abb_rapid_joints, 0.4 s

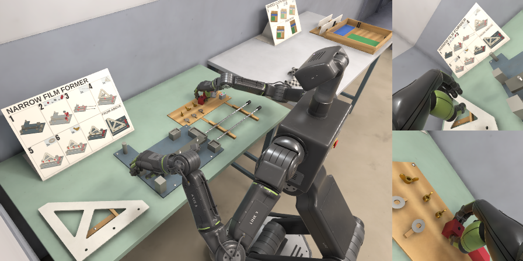R joints 52 34 -49 88 27 -68 29, 635 -215 36, 19 -16 -97, 97 17 17, 24, tips 15 28 124, 23 67 125, 6 67 125, -10 40 60, -21 40 54. L joints -5 57 37 130 51 -81 14, 415 451 190, 33 18 -93, -94 -3 -34, 18, tips 15 -30 124, 21 -63 125, 4 -63 126, -12 -64 122, -28 -66 110. Torso joints 366. Base. Camera -91 891 980, 42 -62 -67, -80 -59 5
T_ROB_R: MoveAbsJ [52.4,34.0,-48.9,88.2,26.6,-68.0,28.6], vmax, fine, tool0;
T_ROB_R: g_MoveTo 24.2;
T_ROB_R: Set_thumb [15.1,28.1,123.9];
T_ROB_R: Set_index [23.4,67.4,124.9];
T_ROB_R: Set_middle [6.3,67.2,125.1];
T_ROB_R: Set_ring [-9.9,39.7,59.8];
T_ROB_R: Set_little [-21.2,39.7,54.2];
T_ROB_L: MoveAbsJ [-5.0,57.1,37.2,129.6,50.7,-81.1,13.7], vmax, fine, tool0;
T_ROB_L: g_MoveTo 18.2;
T_ROB_L: Set_thumb [14.7,-30.1,124.3];
T_ROB_L: Set_index [21.0,-63.2,125.0];
T_ROB_L: Set_middle [4.1,-63.4,125.7];
T_ROB_L: Set_ring [-12.5,-63.9,121.8];
T_ROB_L: Set_little [-27.7,-65.5,109.6];
Set_torso [366.1];
Set_base [0.0,0.0,0.0];

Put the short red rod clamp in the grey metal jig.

T_ROB_R: MoveAbsJ [56.8,35.7,-49.0,93.6,31.7,-73.1,26.9], vmax, fine, tool0;
T_ROB_R: g_MoveTo 8.8;
T_ROB_R: Set_thumb [16.2,43.7,119.3];
T_ROB_R: Set_index [22.5,59.1,122.8];
T_ROB_R: Set_middle [6.0,59.0,122.5];
T_ROB_R: Set_ring [-9.9,40.9,57.3];
T_ROB_R: Set_little [-21.1,40.3,52.5];
T_ROB_L: MoveAbsJ [-4.9,57.3,37.3,129.6,50.9,-81.3,13.7], vmax, fine, tool0;
T_ROB_L: g_MoveTo 18.0;
T_ROB_L: Set_thumb [14.6,-30.6,123.8];
T_ROB_L: Set_index [21.0,-63.3,125.0];
T_ROB_L: Set_middle [4.1,-64.1,125.0];
Set_torso [364.9];
Set_base [0.0,0.2,0.0];
